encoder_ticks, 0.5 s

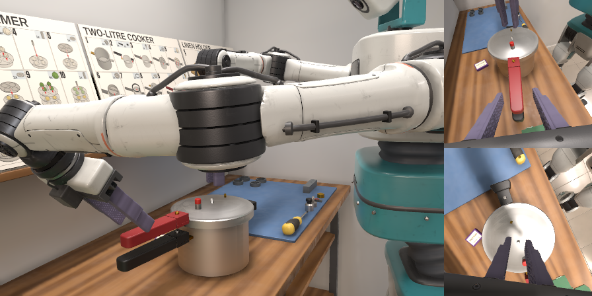R joints 101 20 -93 96 100 -89 34, 439 -43 198, 1 1 -100, -67 75 0, 28. L joints 85 41 -88 58 -48 90 -94, 526 193 178, -24 -67 -71, -94 34 0, 60. Torso joints 372. Base. Camera 194 789 412, 26 -95 -16, -97 -26 -3
3203,2280,986,3141,3190,1035,2430,28,3018,2519,1047,2709,1506,3074,976,60,372,0,0,2048

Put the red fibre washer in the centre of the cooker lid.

3213,2576,981,3404,3184,1024,2557,31,3018,2519,1047,2709,1506,3073,977,60,372,0,0,2048
